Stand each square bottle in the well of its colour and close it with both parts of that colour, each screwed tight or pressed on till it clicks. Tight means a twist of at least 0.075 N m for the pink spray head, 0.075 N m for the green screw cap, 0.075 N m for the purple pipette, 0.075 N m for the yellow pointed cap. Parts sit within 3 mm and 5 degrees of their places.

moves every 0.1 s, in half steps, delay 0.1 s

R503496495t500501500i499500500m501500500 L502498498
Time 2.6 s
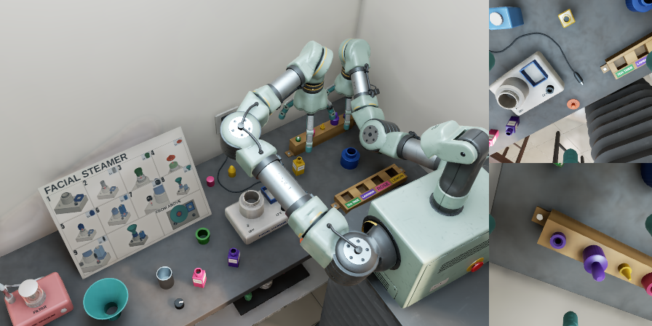C551 R579819568499600500411500454142t500418647i571541647m429541647e592783503 L540775506500600500588500547142t500582647i571459647m429459647e495728454

Rt500509500i492496500m508496500 L487498496
Rt500512500i490494500m510494500 L464498491
Rt500511500i491494500m509494500 L427498485
Rt500507499i491495499m509495499 L391498477
Rt500506500i491495500m509495500 L363496467
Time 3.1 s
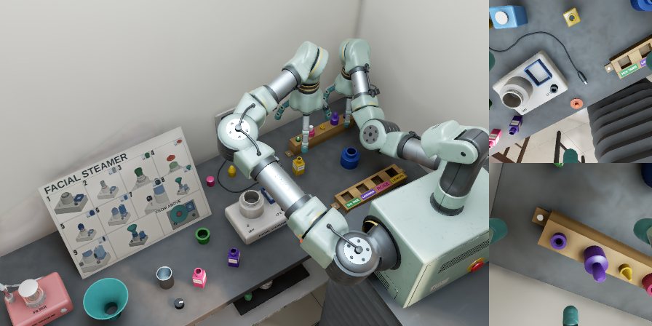C551 R579820568499600500411499454122t500431647i560534647m440534647e593783503 L533775505500600500588500547142t500582647i571459647m429459647e490728449

Rt500505500i491495500m509495500 L349496457
Rt500506500i490494500m510494500 L346496447
Rt500507500i490494500m510494500 L349498439
Rt500508500i490494500m510494500 L353498430e440508404
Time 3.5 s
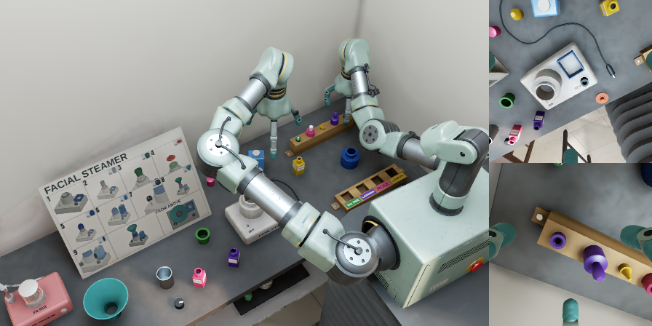C551 R579819568500600500411500454099t500439647i548528647m452528647e593783503 L509775499500600500588500547142t500582647i571459647m429459647e478727434

Rt500508500i490494500m510494500 L361498425
Rt500508500i490494500m510494500 L379498428
Rt500508500i490494500m510494500 L403498438
Rt500509500i489494500m511494500 L436496455
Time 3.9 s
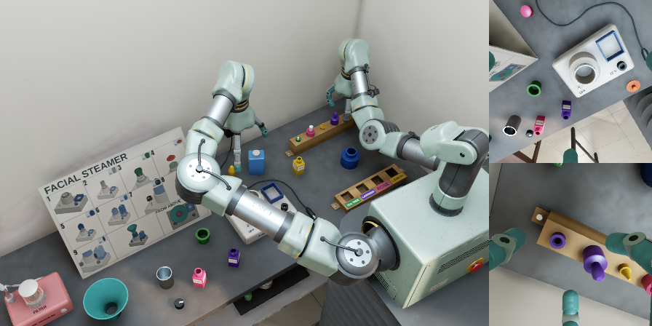C551 R579819568500600500411500454074t500449647i536521647m464521647e593783503 L487775488501600500589499547142t500582647i571459647m429459647e470728418

Rt500512500i489494500m511494500
Rt500512500i495497500m505497500
Rt500512500i495497500m505497500
Rt500512500
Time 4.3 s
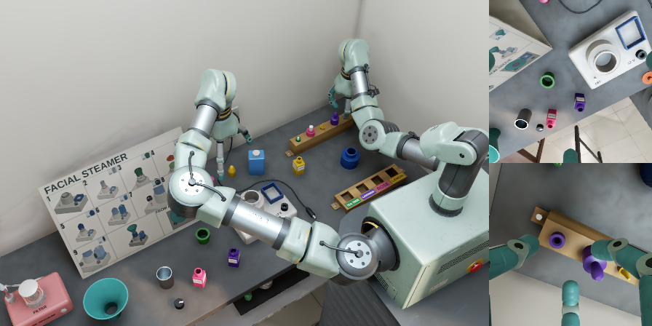C551 R579819568500600500411500454049t500463647i526515647m474515647e593783503 L481775483500600500588500547142t500582647i571459647m429459647e468728415

Rt500503499i494497498m506497498
Rt500510496i485491493m515491493
Rt500503499i497498499m503498499
R505494493t500509498i492495497m508495497
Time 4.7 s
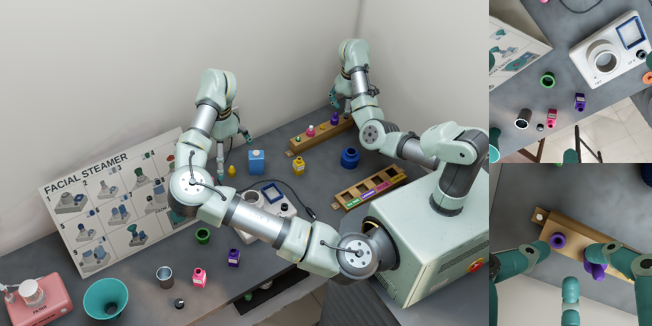C551 R579819568500600500411500454032t500471645i518511645m482511645e593783503 L481775483500600500588500547142t500582647i571459647m429459647e468728415

R507492493t500499502i508504503m492504503 L506494497
R507492491i507504503m493504503
R507494493 L506494497
hold
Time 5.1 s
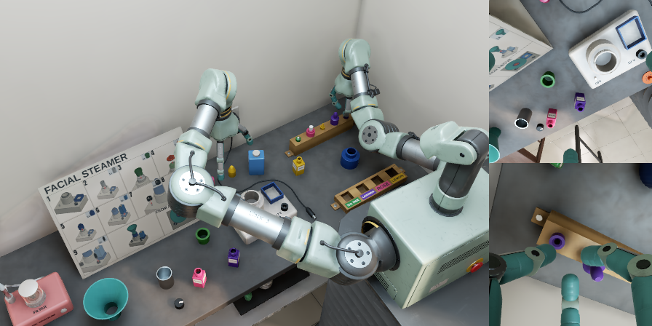C551 R579819567500600500411500454033t500474646i521512646m479512646e592783502 L481775483500600500588500547142t500582647i571459647m429459647e469728415

hold
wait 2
R506488501504500497500
R507472507509498493500
R511446517516498485500
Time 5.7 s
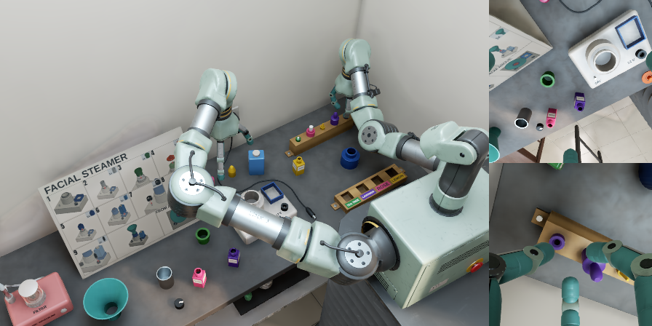C551 R579818568501600501411501454036t500474646i522513647m478513647e592783502 L481775483500600500588500547142t500582647i571459647m429459647e469728415

R514418526525496478500e498470511
R517388534534496470500e496460513
R520358537543496465500e494454513
R520326537552498459500e490444512
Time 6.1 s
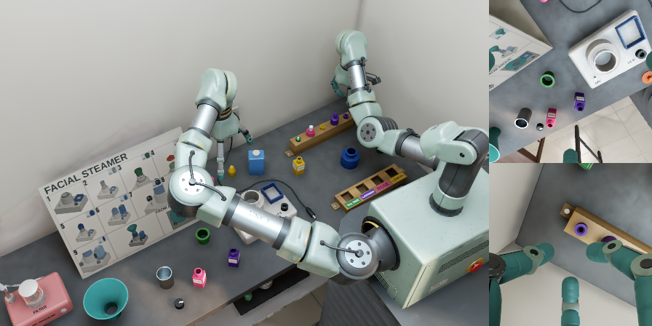C551 R582803574515597518414522454036t500474646i522513647m478513647e590778503 L481775483500600500588500547142t500582647i571459647m429459647e468728415

R519296531560500454500e487438508
R517268520567502449500e487432508
R514244502572506446500e489426510
R511226478578510445500e489426506
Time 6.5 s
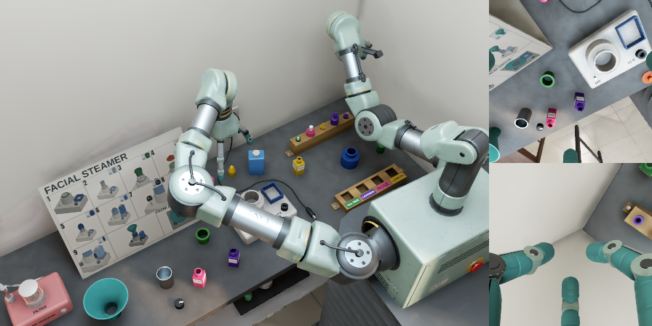C551 R585768579539578549425557468036t500474646i522513647m478513647e587768504 L481775483500600500588500547142t500582647i571459647m429459647e468728415

R507216452581514447500e490424502
R502214423583516448500e488422498
R497220393583520450500e489422496
R491236368584524452500e491424493
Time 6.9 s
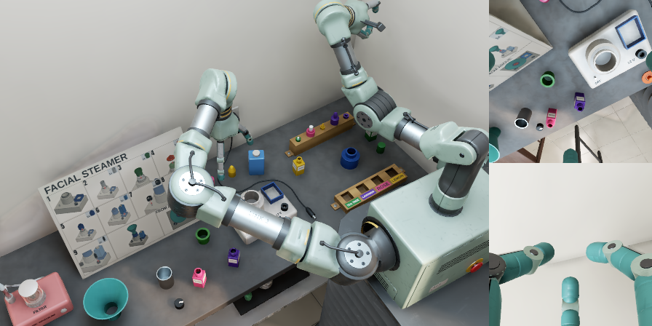C551 R585722570561536571444583506036t500474646i522513647m478513647e585755503 L481775483500600500588500547142t500582647i571459647m429459647e469728415

R486260348582526457500e491428491
R482288337579526461500e492436489
R481318331574524468500e494442489
R480352335567522473500e496452488
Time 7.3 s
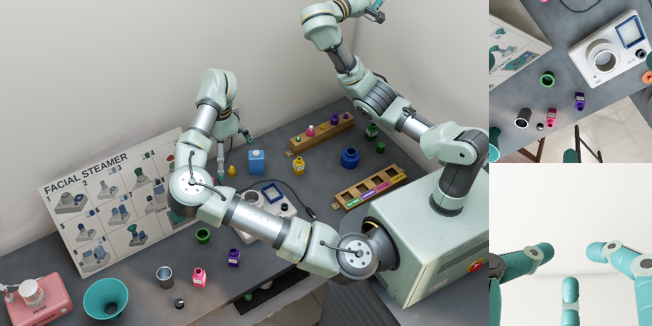C551 R582684545574489567467580549036t500474646i522513647m478513647e583745501 L481775483500600500588500547142t500582647i571459647m429459647e469728415

R482384347559520478500e496456490
R483412367550518482500e499464492
R487436393538516486500e501472494
R492458422529512489500
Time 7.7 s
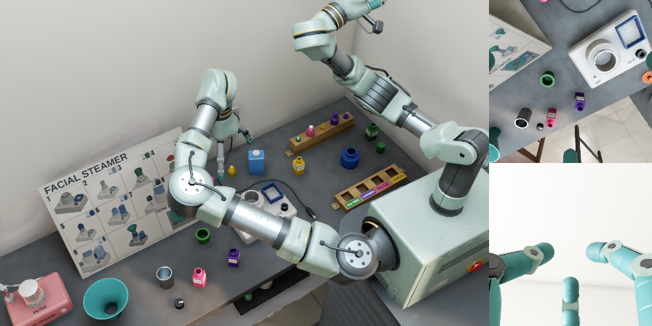C551 R579667522577463552482565574036t500474646i522513647m478513647e582739500 L481775483500600500588500547142t500582647i571459647m429459647e469728415

R496476452
R500488476
L504496499
hold
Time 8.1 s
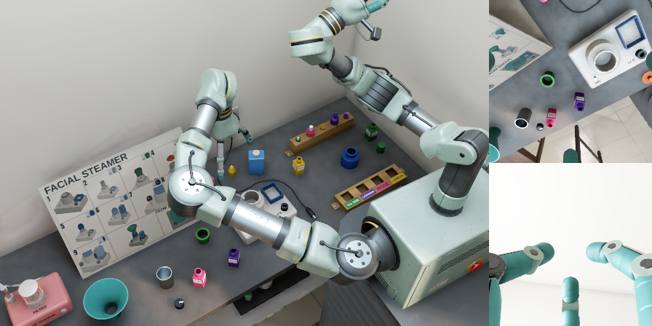C551 R578664516578457546486560579036t500474646i522513647m478513647e582737499 L481775483500600500588500547142t500582647i571459647m429459647e469728415

hold
R506498499
hold
B500501501
B501507504
B503516510
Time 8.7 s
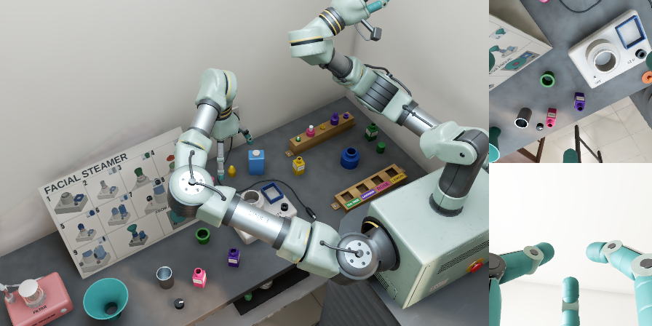C551 R578664516578458547485560579036t500474646i522513647m478513647e581737499 L481774483500600500588500547142t500582647i571459647m429459647e468728414

B505527516
R489498492502500500500 B507536522
B508544526
B509551531
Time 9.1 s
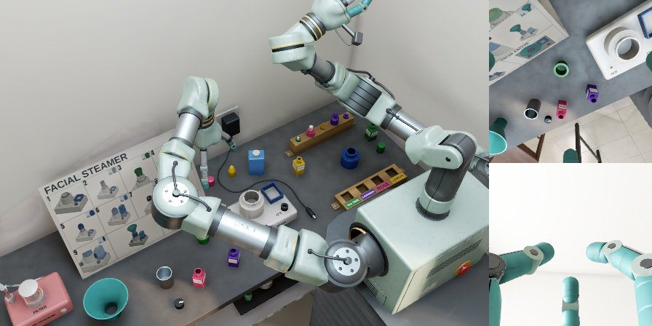C551 R562664512576458550482560578036t500474646i522513647m478513647e569737495 L467774474500600500586500551142t500582647i571459647m429459647e459728406

B509556534
B510560536
B510561537
B510562537
